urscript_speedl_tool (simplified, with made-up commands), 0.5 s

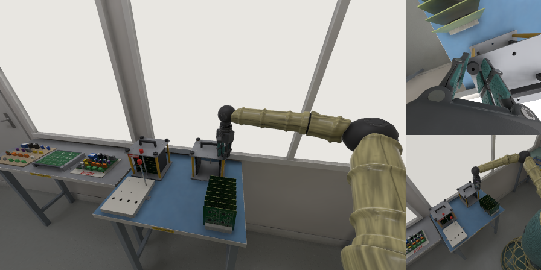R 114 490 682, 0 100 0, -68 0 73, 28. Base. Camera 1554, 0 48 88, 100 0 0

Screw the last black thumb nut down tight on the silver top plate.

speedl(in_tool([0.019, -0.009, -0.001, 0.01, -0.01, 0.01]), a=5)
rq_move(191)
set_base([0.000, 0.000, 0.000])
